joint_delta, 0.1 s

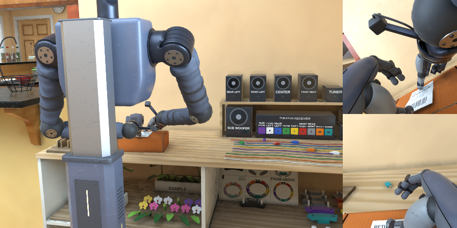R joints 40 9 -63 64 -20 -19 116, 661 80 92, 32 72 -62, 95 -19 27, 46, tips 16 17 124, 24 77 125, 6 78 125, -9 40 66, -21 39 59. L joints 17 20 -66 97 -67 -75 94, 529 77 116, 77 16 -61, -60 -13 -79, 47, tips 15 -15 124, 24 -78 125, 6 -78 125, -10 -41 66, -21 -39 59. Torso joints 732. Base. Camera -1089 -504 479, 95 25 -17, 25 -97 -3

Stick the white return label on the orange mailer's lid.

R495498502493491503499510t489489499i500500500m500500500r500500500l500500500 L500500503505513502488499t500498500i500501500m500501500r500500500l500500500 B500500500
